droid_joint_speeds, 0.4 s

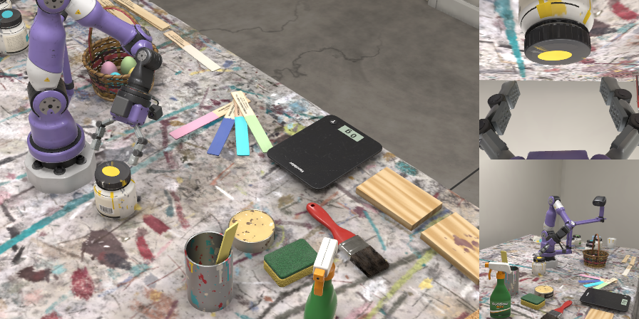R joints -21 4 135 65 59 86, 142 -99 134, -31 -61 -72, 89 -46 1, 82. Camera 461 -1284 1173, -4 75 -66, 100 6 0

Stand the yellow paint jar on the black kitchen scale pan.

[-0.02, 0.03, 0.02, -0.04, -0.02, 0.05, 0.01]
